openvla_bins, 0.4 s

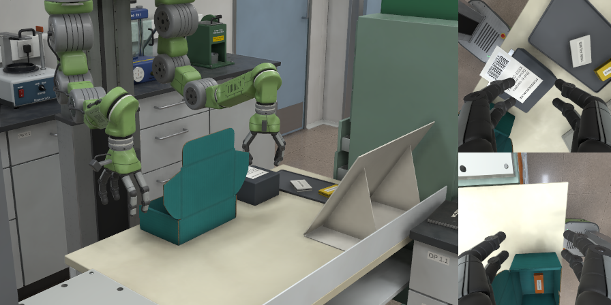R -264 128 1617, 0 95 33, -73 -23 64, 94, tips 18 -55 147, 18 55 147, -18 54 146, -18 -55 147. L 105 21 1976, -2 95 32, 100 4 -7, 64, tips 18 40 147, 18 -40 147, -18 -40 146, -18 40 147. Base. Camera 1607, 0 -94 -33

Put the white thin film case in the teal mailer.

128 128 128 128 128 128 190 128 128 128 128 128 128 128 128 128 128 128 128 199 121 160 127 88 114 131 128 128 128 128 128 128 128 128 128 128 128 128 128 128 128
